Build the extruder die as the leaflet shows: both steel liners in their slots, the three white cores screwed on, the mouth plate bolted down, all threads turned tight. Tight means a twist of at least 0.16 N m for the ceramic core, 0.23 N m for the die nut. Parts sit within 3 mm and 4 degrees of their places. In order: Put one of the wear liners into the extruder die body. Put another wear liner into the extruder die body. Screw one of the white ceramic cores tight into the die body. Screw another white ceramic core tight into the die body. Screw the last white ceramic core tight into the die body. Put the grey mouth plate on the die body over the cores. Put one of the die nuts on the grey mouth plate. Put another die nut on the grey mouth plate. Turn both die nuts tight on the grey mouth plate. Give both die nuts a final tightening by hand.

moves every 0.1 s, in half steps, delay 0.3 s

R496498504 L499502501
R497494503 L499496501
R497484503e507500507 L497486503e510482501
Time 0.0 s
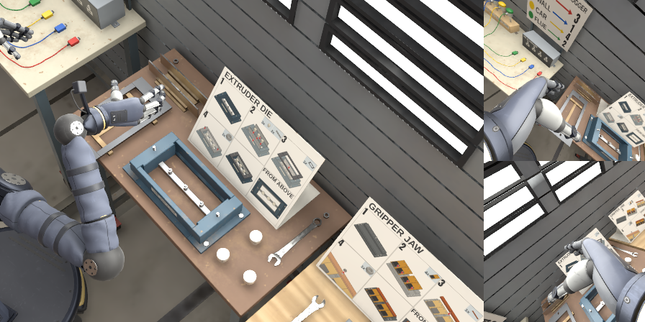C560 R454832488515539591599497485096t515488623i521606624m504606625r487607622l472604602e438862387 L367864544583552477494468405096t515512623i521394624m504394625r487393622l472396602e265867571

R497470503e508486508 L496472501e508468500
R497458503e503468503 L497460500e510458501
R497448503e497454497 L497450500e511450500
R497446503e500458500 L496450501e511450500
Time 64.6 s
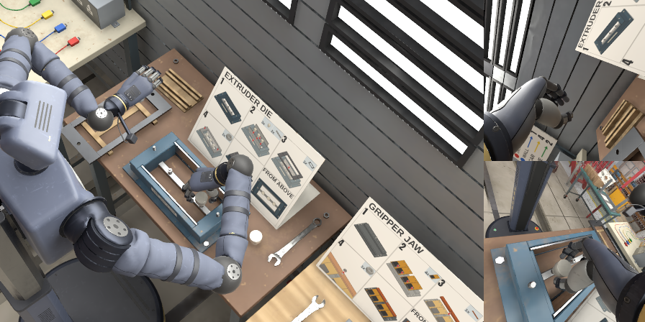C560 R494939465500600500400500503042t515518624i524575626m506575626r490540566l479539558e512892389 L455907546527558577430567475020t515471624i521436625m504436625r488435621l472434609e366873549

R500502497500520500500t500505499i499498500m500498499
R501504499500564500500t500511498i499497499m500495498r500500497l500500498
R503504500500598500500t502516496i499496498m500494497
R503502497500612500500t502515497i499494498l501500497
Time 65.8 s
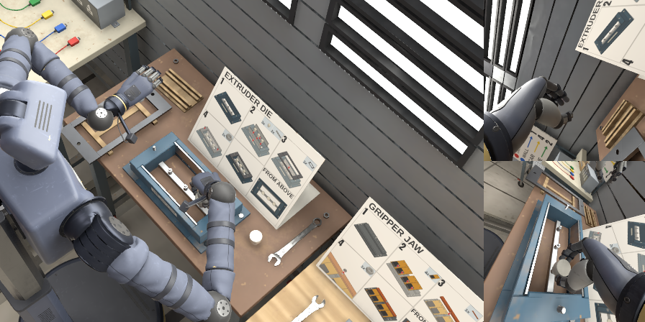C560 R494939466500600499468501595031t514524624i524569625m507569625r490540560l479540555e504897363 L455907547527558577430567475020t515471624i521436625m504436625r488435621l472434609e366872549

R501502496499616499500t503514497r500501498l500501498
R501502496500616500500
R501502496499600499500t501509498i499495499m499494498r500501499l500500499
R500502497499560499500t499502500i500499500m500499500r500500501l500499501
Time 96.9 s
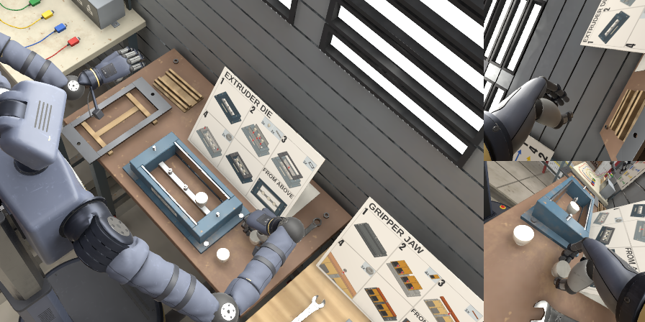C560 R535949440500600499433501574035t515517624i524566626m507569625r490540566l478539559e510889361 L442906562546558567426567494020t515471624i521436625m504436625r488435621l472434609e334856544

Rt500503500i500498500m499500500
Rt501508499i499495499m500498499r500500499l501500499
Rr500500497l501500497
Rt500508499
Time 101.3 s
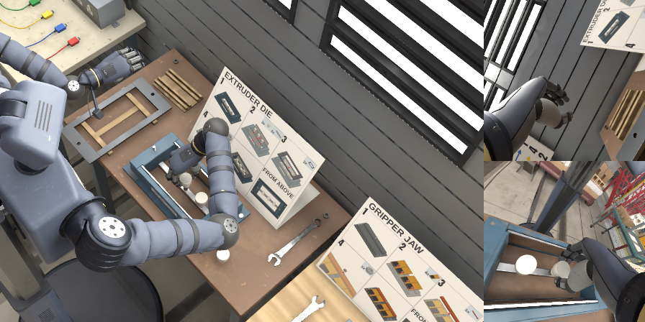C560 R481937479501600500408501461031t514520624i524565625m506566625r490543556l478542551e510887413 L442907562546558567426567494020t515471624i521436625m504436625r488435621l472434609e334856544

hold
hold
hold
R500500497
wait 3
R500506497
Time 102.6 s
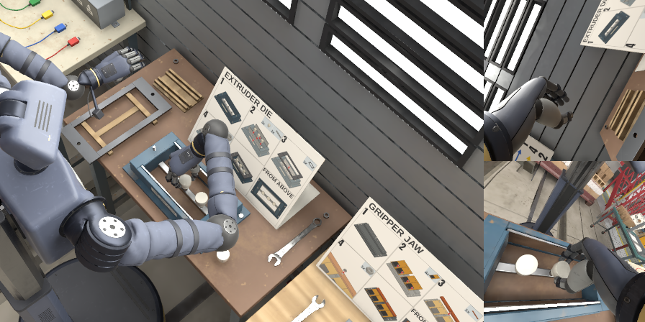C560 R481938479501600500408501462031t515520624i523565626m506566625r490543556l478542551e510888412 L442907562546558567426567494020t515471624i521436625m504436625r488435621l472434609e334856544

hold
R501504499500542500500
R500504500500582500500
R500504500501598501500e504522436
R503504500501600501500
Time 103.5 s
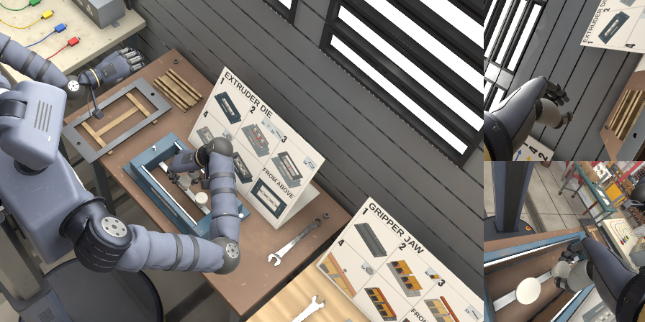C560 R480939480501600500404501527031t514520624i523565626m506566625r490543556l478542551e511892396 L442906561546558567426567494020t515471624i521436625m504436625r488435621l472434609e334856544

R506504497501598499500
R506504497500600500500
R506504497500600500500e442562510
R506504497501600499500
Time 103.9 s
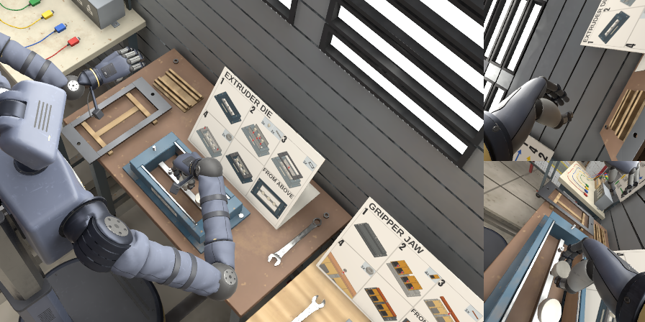C560 R481939480500600499447501585031t514520624i523565626m506566625r490543556l478542551e509896381 L442906562546558567426567494020t515471624i521436625m504436625r488435621l472434609e334856544

R506504497501600499500
R506504497499600499500
R504504496499600499500
R504504496499594499500t501511498i499493498m500495498
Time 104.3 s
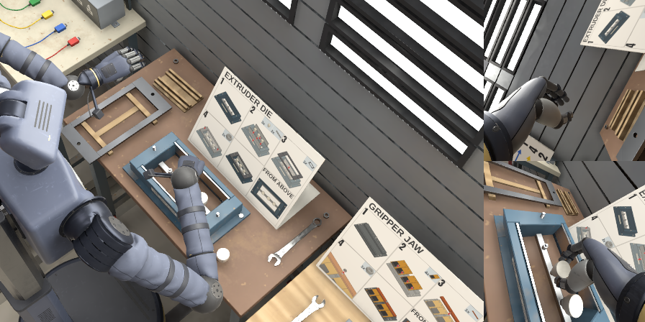C560 R481939481499600499518501598031t514520624i524565626m506566626r490543556l478542551e499906377 L442906562546558567426567494020t515471624i521436625m504436625r488435621l472434609e334856544

R503502494499562499500t500504499i500498499m500498499e448526569
R501500496499520499500t500499500i500501500m500501500
R500502494500466500500t500498500i500502500m500502500
R497502494500422500500t500497500i500503500m500503500
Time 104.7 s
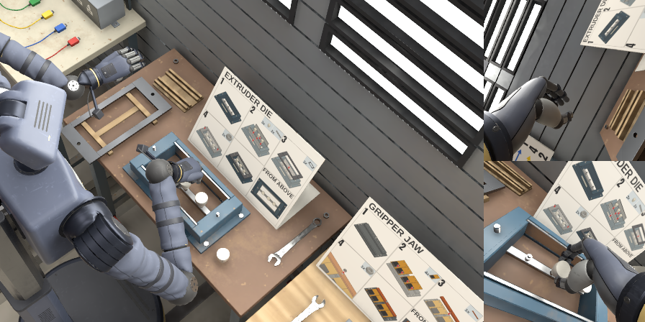C560 R482939480499600500579501561031t515520624i524565626m506566625r490543556l478542551e482918388 L441906562546558567426567494020t515471624i521436625m504436625r488435621l472434609e334856544

R497502492500404500500t500496500i500504500m500504500
R499502496500400500500t500497500i500509499m500508499r500500503l500500503e575446473
R500504497499398501500t501501500i499508499m500508499r500499504l500499503
R501502499500400503500i500505499r500498507l501498506
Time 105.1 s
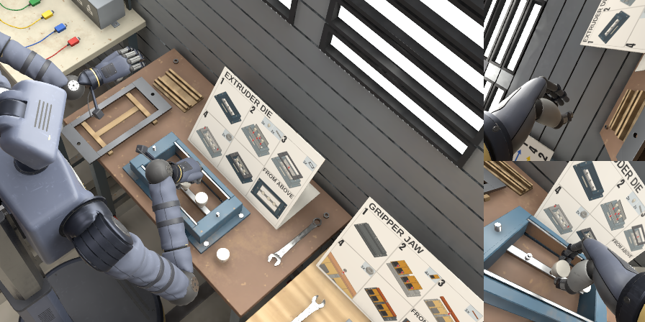C560 R482939480500600500567500574036t515518624i524569626m506569626r490543556l478542551e487916384 L442906562546558567426567494020t515471624i521436625m504436625r488435621l472434609e334856544

R501502499501400504500t500503500i500500501m500501500r500499504
R503502497501400501500i500498500m500498500r500501504l500500503
R506500497501400501500r500500502l500500502
R504500499500400503500r500500502l500500502e521478575
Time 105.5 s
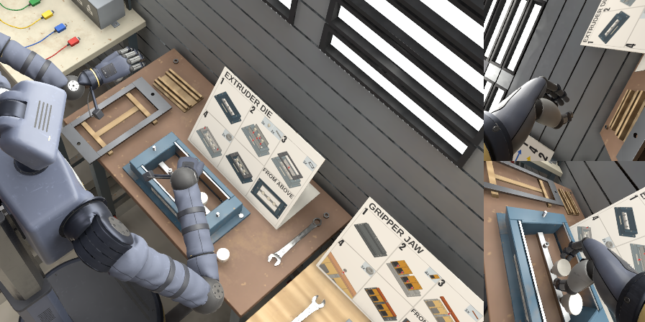C560 R481939480501600499498501600046t515516624i523577625m506577625r490541560l478540554e503902376 L442906562546558567426567494020t515471624i521436625m504436625r488435621l472434609e334856544

R501502501500400503500l501499502
R500502500500400503500r500499501
R501500499500400503500r500499501
R501500499500400503500r500499501
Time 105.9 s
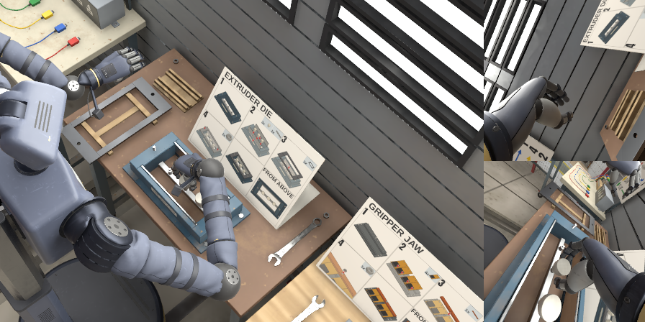C560 R482939479501600499425501566042t515518624i523575625m506575625r490541564l478540559e512892387 L442907561546558567426567494020t515471624i521436625m504436625r488435621l472434609e334856544

R500500500501400501500
R500502500500406500500t500504500i500497500m500497500
R501502499499438499500i500491500m500496500
R500500497499474499500t500504500i500496500m500496500
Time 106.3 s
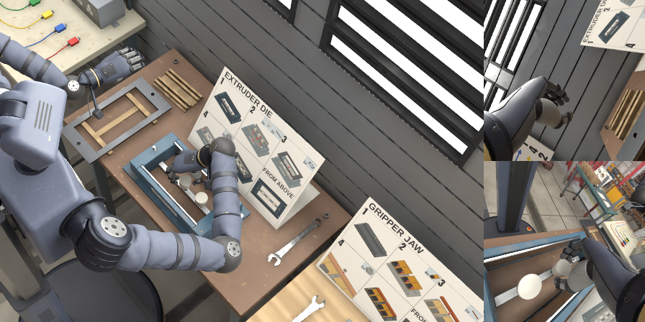C560 R482939479500600500400500506042t515518624i523575625m506575625r490540565l479539560e512890401 L442906562546558567426567494020t515471624i521436625m504436625r488435621l472434609e334856544

R501502496500496500500t500504500i500496500m500496500
R503502497500512500500t500499500i500502500m500496500
R501502499500550500500m500496500
R501502499500590500500t501503500i500499500m500499500e507518442
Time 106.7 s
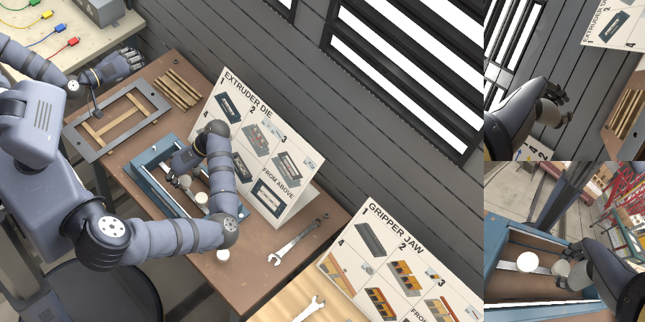C560 R481939480500600500408500461035t515521624i524570625m506572625r490540566l479539560e510887413 L441907562546558567426567493020t515471624i521436625m504436625r488435621l472434609e334856544

R503504497500610500500t501510499i500495500m500498499r500500498l500500498
R504504496501614501500t502515497i499493499m500495498r500500497l500500497
R501502496501612501500t502514497i499493499m500493498l501500497
R501502496501608501500t502514497i499492498m500491497r500500497l501501497
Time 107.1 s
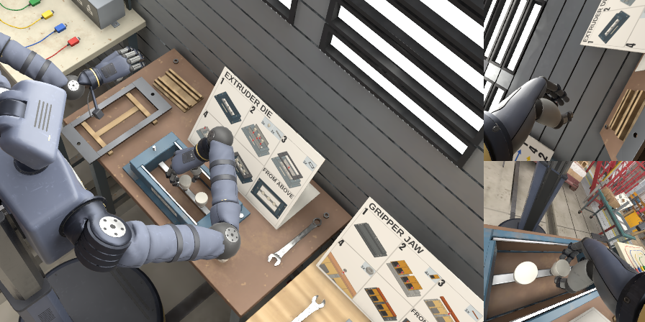C560 R481939480500600500400500495035t514520624i524571625m506569625r490540566l479539560e512889404 L441907562546558567426567494020t515471624i521436625m504436625r488435621l472434609e334856544

R500502497501606501500i499491498r500500497e473536448
R500502497501604501500t503513497l500500498e456552465
R501502496501606499500i499492498r500500497l500500498
R501502499501608499500
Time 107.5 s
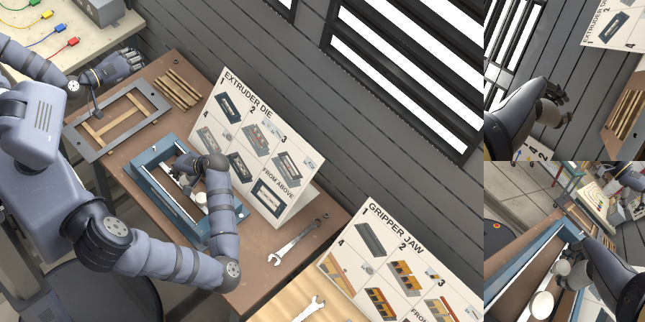C560 R482939480500600499429501570031t514524624i524570626m506570625r490540563l479539556e511893384 L442907562546558567426567494020t515471624i521436625m504436625r488435621l472434609e334856544

R501502499501610499500r500501497l500501498
R500502497501612499500
R501502499501614499500
R501502499501614499500m499492498r500501499l500501498
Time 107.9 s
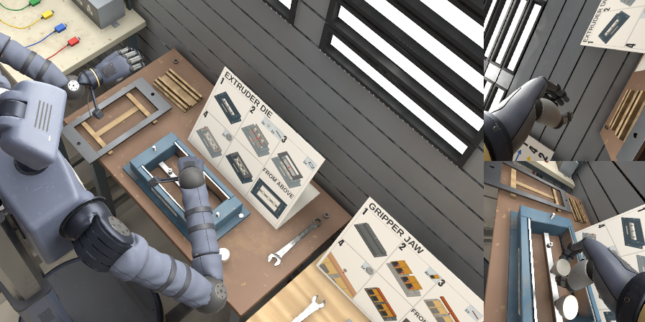C560 R482939480500600499499501600031t514524624i524569625m506570625r490540559l479540554e502903376 L442906562546558567426567494020t515471624i521436625m504436625r488435621l472434609e334856544

R501502496500586500500
R500502497500540500500
Rm500493498r499501499
R501502496499502499500
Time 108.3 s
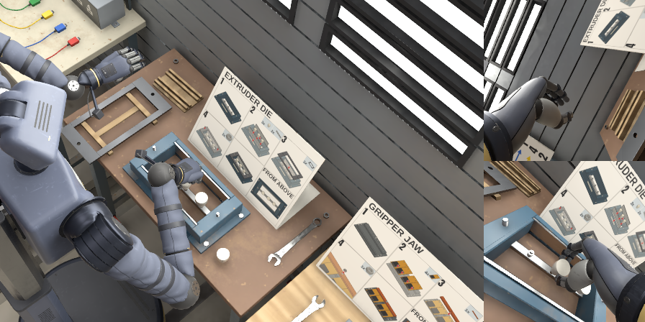C560 R482939480500600500574500568031t515523624i524569625m506569625r490541557l479541552e483918385 L442906562546558567426567494020t515471624i521436625m504436625r488435621l472434609e334856544

hold
Rr500501499
Rt501506499i499496499m500497499
R503502497500502500500t500499500i500501500m499500500r500499500
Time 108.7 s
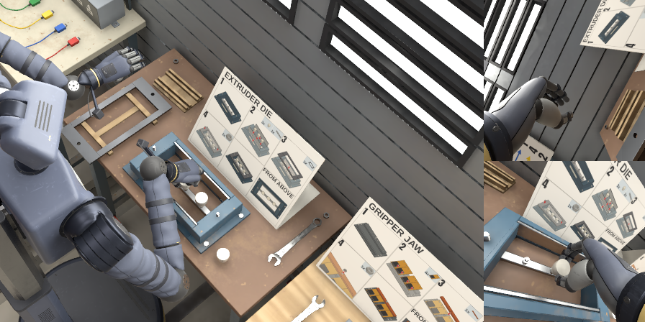C560 R482939479500600500585500553031t515524624i524569625m506569625r490542556l478541551e478920389 L442906562546558567426567494020t515471624i521436625m504436625r488435621l472434609e334856544

R503502497501474501500t500498500i500502500m500502500r500499500
R501502499501428501500t500497500i500503500m500503500
R503504497500398500500t500497500i500504500m500504500e582454458
R503504497500388500500t500497500m500503500
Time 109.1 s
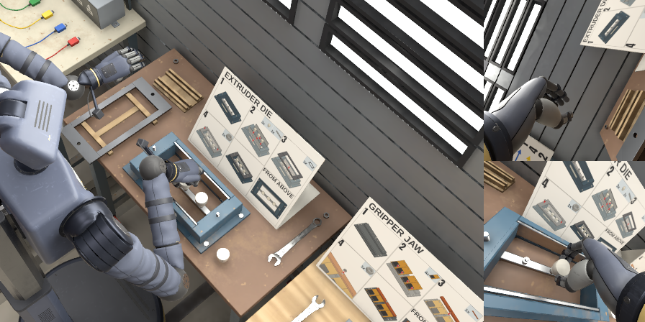C560 R481939480500600500584500555033t515522624i524570625m505570625r490542556l478541551e480919388 L442907562546558567426567494020t515471624i521436625m504436625r488435621l472434609e334856544

R503502497501386501500m500503500r500499502l500499502
R503502497500388503500r500499506l500498505
R503502497500392503500m501501500r500499505l500499504
R503502500501396504500l501499506
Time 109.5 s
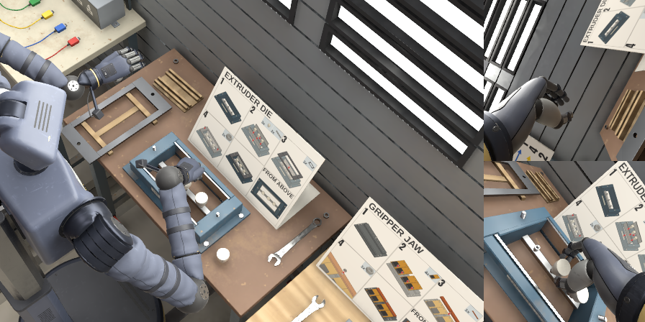C560 R481939480501600499534500594040t515519624i524574625m505574625r490542556l478541551e494910378 L442906561546558567426567494020t515471624i521436625m504436625r488435621l472434609e334856544

R503500500501394504500r500500502e531468568
R501500499500390503500r500500502l501499504
R501502499501386501500r500500502l500500502
R500502500501386501500r500500502
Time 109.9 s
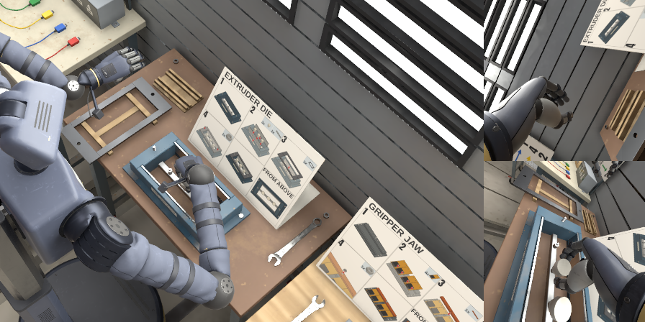C560 R482939480501600499447501585042t515518624i524575625m506575625r490540561l478539557e510895381 L442906562546558567426567494020t515471624i521436625m504436625r488435621l472434609e334856544

R500500500499386501500r500500502
R500500500499386501500r500500502
R501500499499402501500t500505500i500495500m500495500
R500500497499444501500r500500501
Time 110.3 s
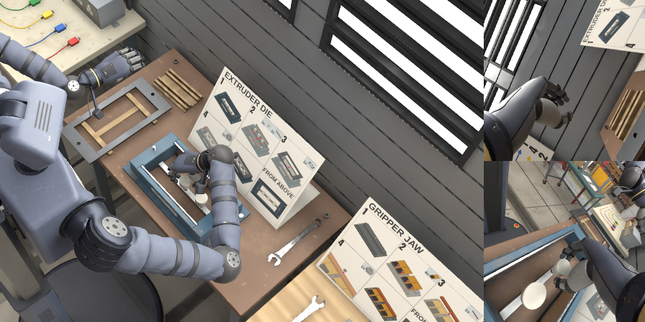C560 R482939480500600501404500527042t515518624i524575625m506575625r490540564l478539559e512892395 L442906562546558567426567494020t515471624i521436625m504436625r488435621l472434609e334856544

R501502496499480499500i500495500m500495500
R501502496499498499500t500499500i500495500m500495500
R503502497500520500500t500504499i499498499m500498499
R501504499500564500500t501510498i499497499m500496498r500500497l501500498
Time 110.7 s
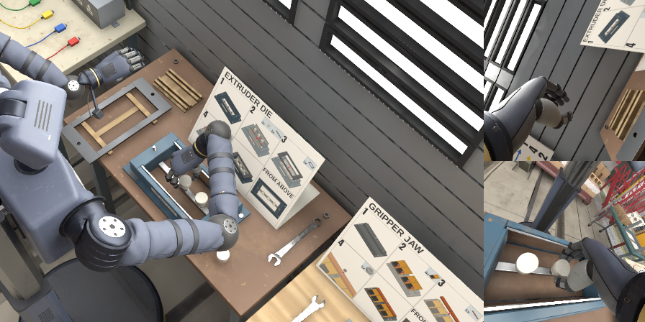C560 R481939480499600500407499462035t515521624i524571625m506572625r490540566l478539559e510887412 L441907562546558567426567493020t515471624i521436625m504436625r488435621l472434609e334856544

R501504499500598500500t502515497i499495499m499495498
R503502497501610501500r500500497l501500497
R503502497503612500500t502514497i499493499m500494498r500500497e501518419
R501502499500610500500m500492498l501500498
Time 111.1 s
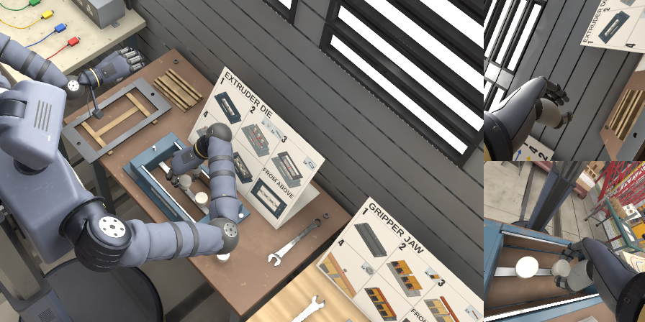C560 R481939480500600500402500482033t515522624i524569625m507570625r490540565l479539559e511889408 L441907562546558567426567494020t515471624i521436625m504436625r488435621l472434609e334856544

R500504497500608500500i499492498r500500497l500500498
R500504497503606500500r500500497l500500498e462548450
R501504496503608500500
R503504497500610500500m500493498r500501497l500501498e436566493
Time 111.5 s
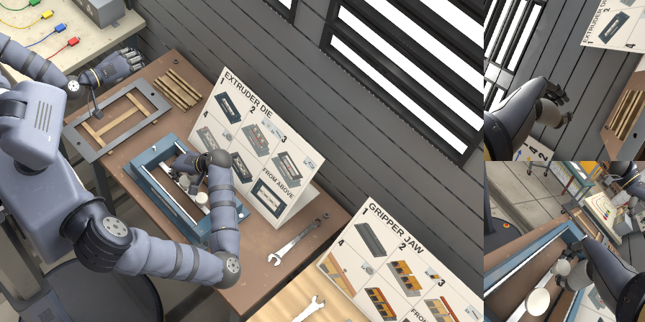C560 R482939480500600499420500560031t515524624i524569625m506570625r490540561l479539556e511893387 L442906561546558567426567494020t515471624i521436625m504436625r488435621l472434609e334856544

R503504497499612499500
R503502497500614497500
R503504497500614497500r499501499l500501498
R503504497499614499500
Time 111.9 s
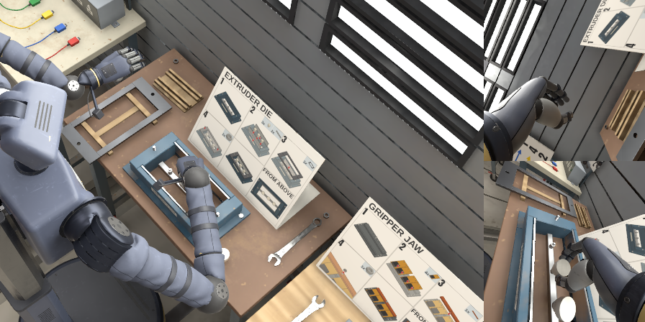C560 R481939480499600500488500599031t515524624i524569625m506569625r490540559l479540554e502903375 L442906562546558567426567494020t515471624i521436625m504436625r488435621l472434609e334856544

R503502497499604499500t501510498i499495499m500495498r500501499l500500499
R500502497499566499500t500503500i500499500m500499500r501500500l500500501
R500502497499516499500t500499500i500501500m500501500
R503502497499454499500t500498500i500502500m500502500r500499501l500500501
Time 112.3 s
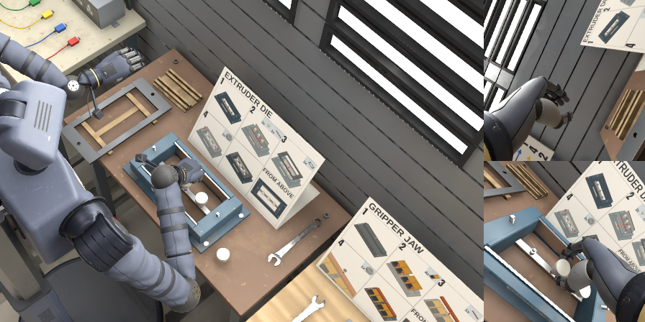C560 R482939480500600501567500575031t516523624i524569625m506569625r490541557l478541551e484917383 L441906562546558567426567494020t515471624i521436625m504436625r488435621l472434609e334856544

R503504497499408499500t500497500i500504500m500503500e576462463
R503504497499388501500t500497500m500504500
R503504497499384501500i500503500l501499501
R503504497501386501500i500502500m500503500r500500503l501499504
